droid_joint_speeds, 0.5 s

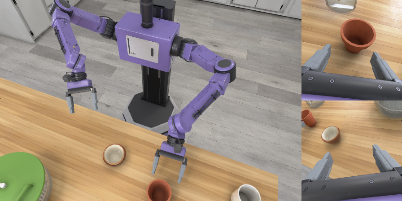R joints 141 33 49 100 95 34 31, 625 -65 155, 67 42 -61, 46 -88 -10, 94. L joints -62 128 -122 82 59 46 35, 735 359 77, 80 5 -59, 6 -100 0, 94. Torso joints 636. Camera 979 391 896, -55 -22 -81, -37 93 0

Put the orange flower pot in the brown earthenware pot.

[0.00, 0.00, 0.00, 0.00, 0.00, 0.00, 0.00, 0.00, -0.04, 0.35, -0.25, -0.50, 0.65, -0.30, -0.29, 0.00, -0.001]
